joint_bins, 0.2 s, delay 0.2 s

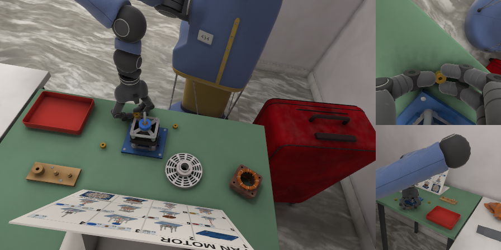R joints 131 43 -124 138 -65 16 42, 530 -205 2, 0 1 -100, -74 67 1, 5, tips 0 -15 158, 15 13 159, -15 12 159. Torso joints 443. Base. Camera 1002 62 688, -60 -7 -80, -29 95 13

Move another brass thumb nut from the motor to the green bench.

128 128 128 128 128 128 128 12 128 125 129 128 132 129 128 131 129 128 128 128 128
